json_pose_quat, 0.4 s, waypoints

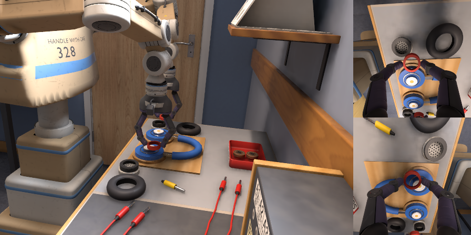R 388 -101 65, 0 0 -100, -100 0 0, 39, tips 0 -27 146, 0 28 147. L 369 147 67, 0 0 -100, 100 0 0, 38, tips 0 27 146, 0 -28 147. Base. Camera 554 -838 419, -13 93 -34, 98 16 6
{"right": {"position": [0.388, -0.101, 0.065], "rotation": [0.001, 0.706, -0.708, 0.002], "gripper": 0.039, "thumb": [0.000, -0.027, 0.146], "index": [0.000, 0.028, 0.147]}, "left": {"position": [0.369, 0.147, 0.067], "rotation": [0.001, -0.707, -0.707, 0.000], "gripper": 0.038, "thumb": [0.000, 0.027, 0.146], "index": [0.000, -0.028, 0.147]}, "base": [0.000, 0.000, 0.000]}

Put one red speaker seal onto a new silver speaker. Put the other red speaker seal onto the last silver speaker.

{"right": {"position": [0.366, -0.071, 0.055], "rotation": [0.002, 0.706, -0.709, 0.001], "gripper": 0.037, "thumb": [0.000, -0.026, 0.145], "index": [0.000, 0.027, 0.146]}, "left": {"position": [0.365, 0.073, 0.060], "rotation": [0.000, -0.704, -0.710, 0.000], "gripper": 0.036, "thumb": [0.000, 0.026, 0.146], "index": [0.000, -0.027, 0.146]}}
